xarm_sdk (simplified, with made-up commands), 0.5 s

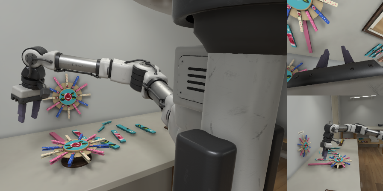R 836 246 170, 25 17 -95, -55 84 0, 40. Base. Camera 33 285 398, 81 -54 -20, -55 -83 2
arm.set_servo_cartesian([836.4, 246.5, 169.5, 179.7, 17.3, -146.9])
arm.set_gripper_position(311)
base.move(0.0, 0.0, 0.0)

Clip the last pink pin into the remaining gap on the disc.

arm.set_servo_cartesian([842.2, 273.4, 176.5, 179.9, 17.4, -146.9])
